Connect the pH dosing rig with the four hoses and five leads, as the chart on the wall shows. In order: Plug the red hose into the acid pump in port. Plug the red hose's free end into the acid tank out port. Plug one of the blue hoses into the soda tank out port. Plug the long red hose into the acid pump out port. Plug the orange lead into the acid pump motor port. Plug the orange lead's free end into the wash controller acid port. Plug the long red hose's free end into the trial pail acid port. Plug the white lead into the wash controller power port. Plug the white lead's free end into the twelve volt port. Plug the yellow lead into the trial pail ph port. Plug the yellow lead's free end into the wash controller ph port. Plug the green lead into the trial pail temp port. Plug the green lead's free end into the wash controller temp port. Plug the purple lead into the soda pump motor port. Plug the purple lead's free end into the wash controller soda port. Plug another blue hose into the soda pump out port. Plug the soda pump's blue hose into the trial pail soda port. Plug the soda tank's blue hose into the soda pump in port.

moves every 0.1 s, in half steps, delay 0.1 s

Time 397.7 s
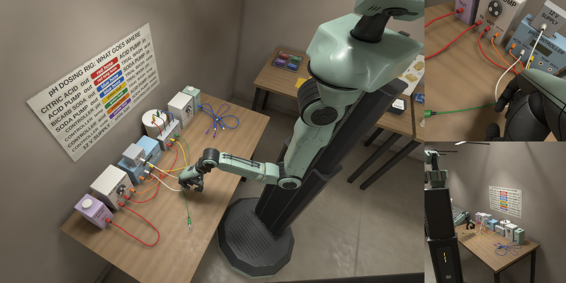C551 R486760376518597481408523530011t522534629i524578631m508552589r487549580e590711373

R478544415502452501500
R483540438499470502500
R487530461497484501500
R494514483
R498502495
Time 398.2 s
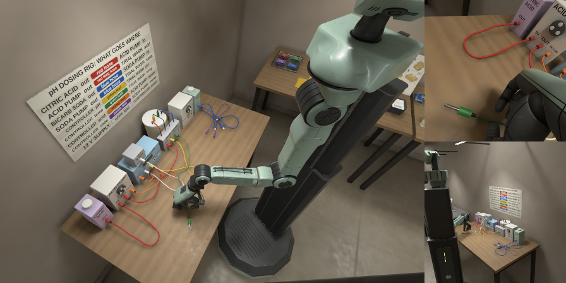C551 R481770359523597489403523499011t522534629i524578631m508552589r487549580e584711374

hold
hold
R503504486495494507500
R506506472490488515500
R508506462484484520500
R509508459482482521500
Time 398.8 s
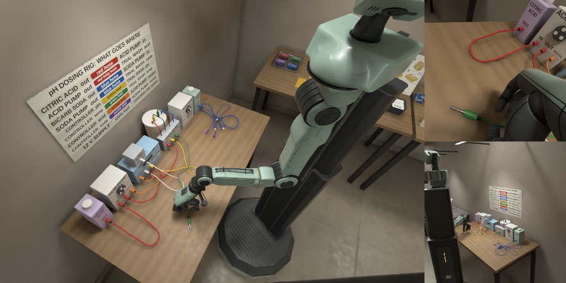C551 R482771356518597486402517494011t522534629i524578631m508552589r487549580e587711374

R507514470486488514500
R504520484491494507500
R498524493
R500528500
R500530500
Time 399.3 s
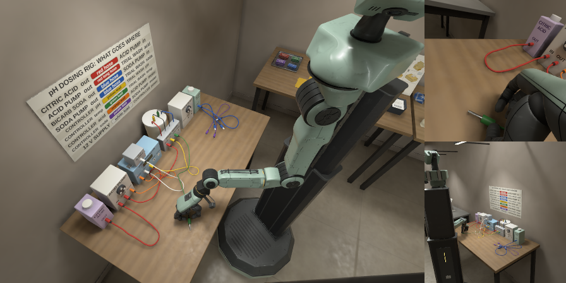C551 R483776349509597477402505483011t522534629i524578631m508552589r487549580e592711374

R500530500
R500518500
hold
hold
R502504501t500501500i500498500
Rt500505500i500495500
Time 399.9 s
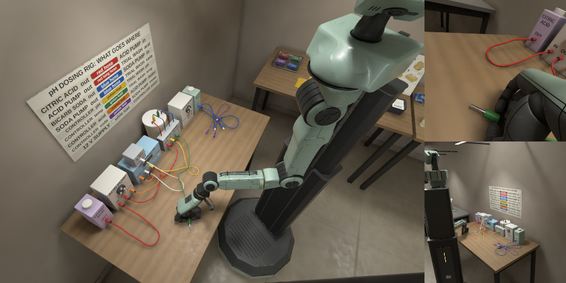C551 R483781349509597477402505483011t522534629i524577630m508552589r487549580e591711374

hold
Ri500496501
Ri501496501
Rt500501500i501495501
Rt500502500i501495500
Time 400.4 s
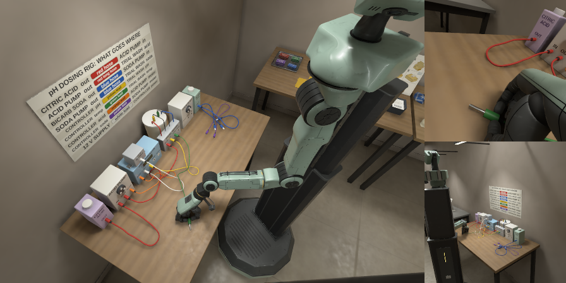C551 R483781349509597477402505483003t522539629i525571631m508552589r487549580e591711374

Rt500501499i500498499
R502502501t501506496i501495496m500500497r500500497
R502490505501502498500t501510494i501491494m500500496r500500496
R501470513501508496500t501509495
R501454530501518492500t501506498i501494498m500500496r500500497
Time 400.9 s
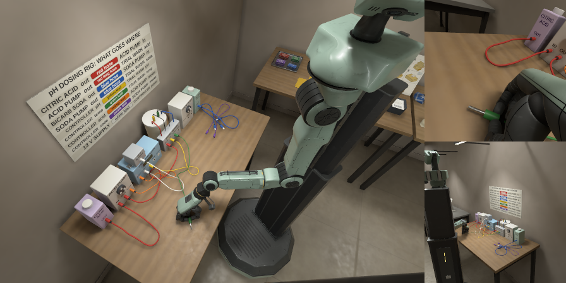C551 R483780350509597477401506485001t522541627i525569629m508552586r487549577e592711374

R503444548501528485500t501505499i501496499m500500496r500500497
R505434566499540480500t501504499m500500496r500500497
R503426582498552476500m500500496r500500497
R502428599496564477500t501506498i501494498m500500496r500501497
R499438606495572479500t501507497i501494497r500501497
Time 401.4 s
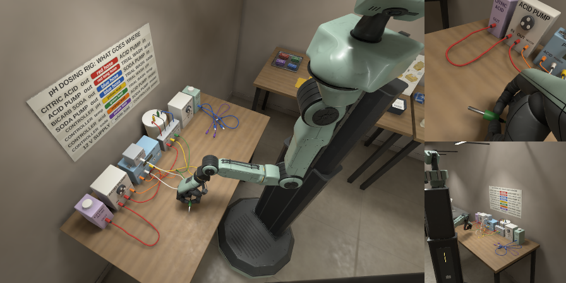C551 R484762367515594471405522521001t522540628i525569630m508552580r487549572e591711373

R497456610495580485500i501493497m500501497r500501497
R493474610495584490500t501508496i501492496r500501497
R489484605495586492500m500501498
R483492598496586494500t501509496r499502499
R467504584496584494500
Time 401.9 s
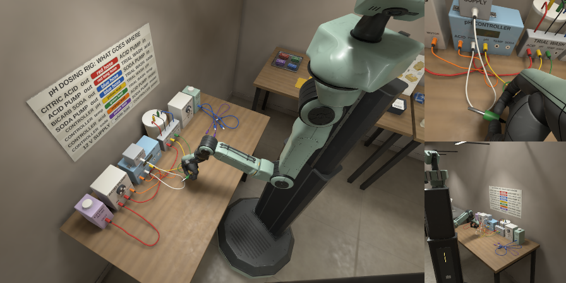C551 R481753396496591458450534579001t522541628i525568630m508554576r487551568e584711374

R452514565495580496500
R439524550496576499500
R433534537496572499500
R429538529496568499500
R428540527496564500500
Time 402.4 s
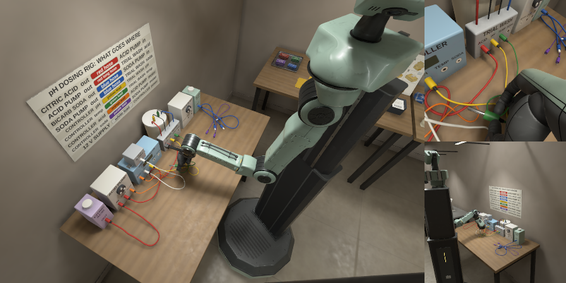C551 R465759411469589466516540590001t522541628i525568630m508554576r486552568e566710379

R435542527497556501500
R451540522498538499500
R467532513499520502500
R487516506
R499504502
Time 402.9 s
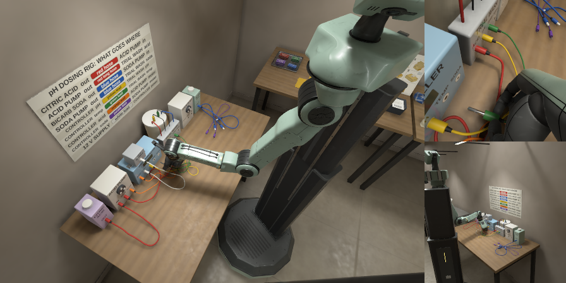C551 R450769417458588477547543577001t522541628i525568630m508554576r486552568e547704383

R502500501500500500500t502507497i501494497
Rt501504499i500496499
R495500502
R479504511499502497500m500500501
R463506520498504495500r500499500
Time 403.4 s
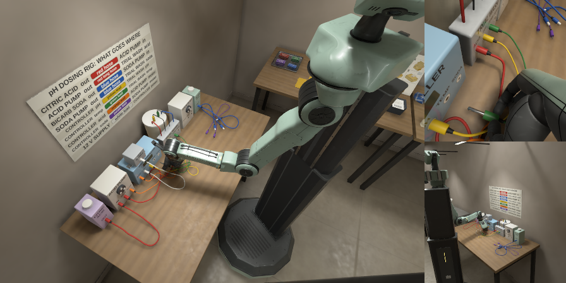C551 R450770418458588477547543577002t522540629i524569631m508554576r486552568e546704383

R463504518t501505498
R474500514t501506497i501495497
R489498507500502500500t501507497i501494497
Rt501505498i501496498m500500499
R503498499500500500500
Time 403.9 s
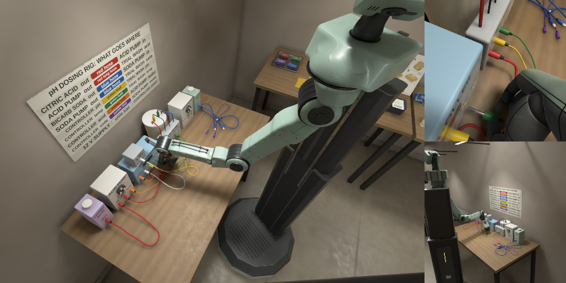C551 R443770421460589477550542576002t522540629i524569631m508554576r486551568e536699386

Rm501500500
Rm500500501
R497502501
R495502502
R490500505
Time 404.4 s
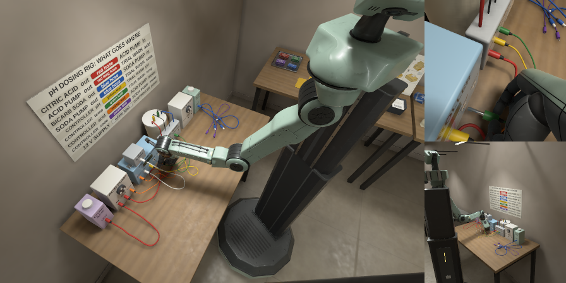C551 R442771421460589477550542576002t522540629i525569631m508554577r486551568e536699387

R484500509
R486498508
hold
R500500500
hold
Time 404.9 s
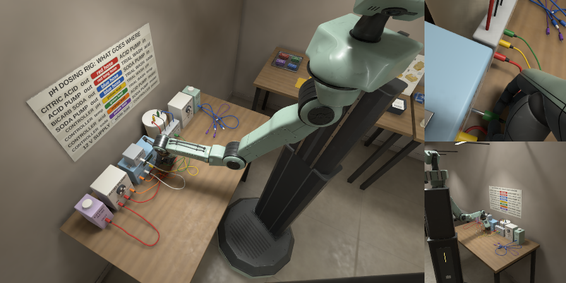C551 R440770423460589477550542576002t522540629i525569631m508554577r486551568e533697388

Rr500500501
R497500501t502508497i501493496m500500501
R492502505t502510496i501490495
R489502507m500500499
R487500506t502510495r500500499
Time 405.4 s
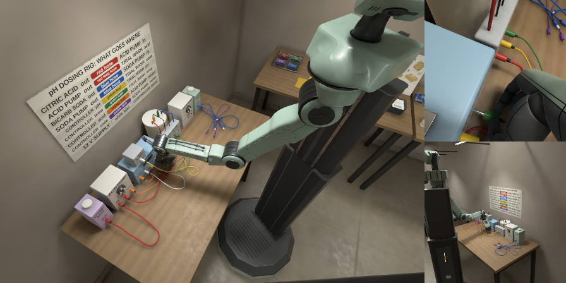C551 R439771423460589477550542576001t522541629i524568630m508554577r486551569e532696388

R485498507t503512495i502489495
R482498508t504514494i503487493
R479498509t504516493i503485492
R482498508t504518491i503483490
R478496509t505520490i502482489
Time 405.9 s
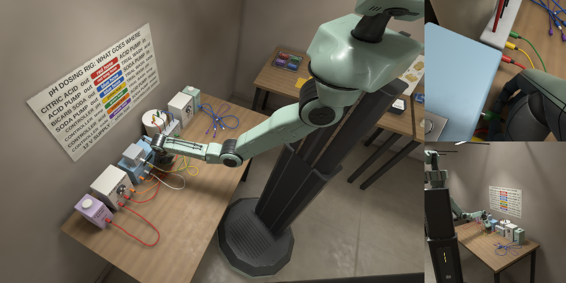C551 R437771424460589477550542575000t521542628i527568630m508554576r486551568e529694389

R474496512t506521489i503481488r500501500
R472496511
R470494512t505520489
R467494513
R471494508
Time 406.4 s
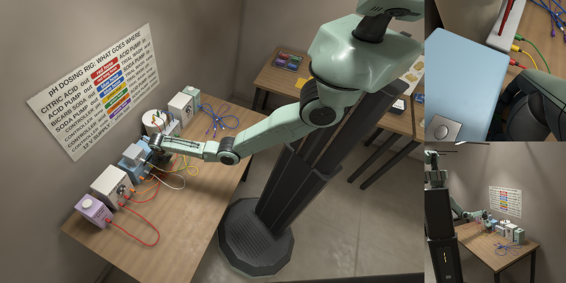C551 R434770426460589477550542575000t519542628i525568630m508554576r486552568e526692390

R476492508
hold
hold
R490496503t505513494i503486493
R503500497t501503499i500496499
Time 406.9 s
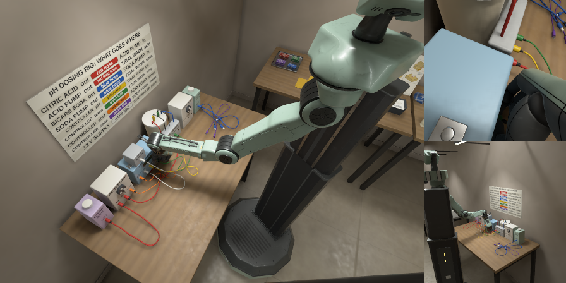C551 R433770426460589477551542575000t518543627i524568630m508554576r486552568e524691391

R505502498t499500500i499500500
Rt499500499i499501499
Rt500500499i500501499
Rt500500499
Rt499497499i499503500
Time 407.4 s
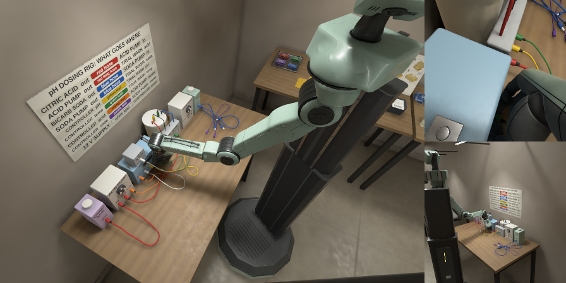C551 R434771426460589477550542576003t519540628i525570630m508554576r486552568e526692390

Rt501492501i498509500m500499505r500498504
Rt503491502i498510500m500498508r501497508
Rt503496501i499505500m500498509r501497508
Rt502501500m500500507r500499506
Rt501503500m500501505r500500504
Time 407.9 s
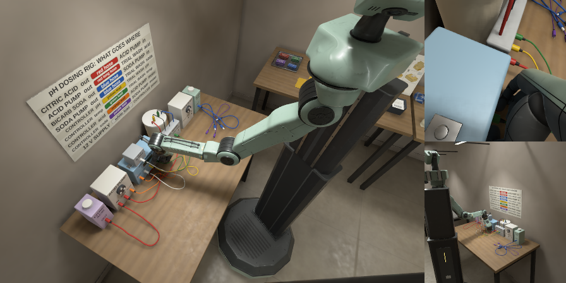C551 R434771425460589477550542576014t521532629i523579630m508551585r487549576e527692390

Rt501502500i500499500m500501503r500500503
Rm500500502
Rm500500501
R502498501
R510488502
R521474501
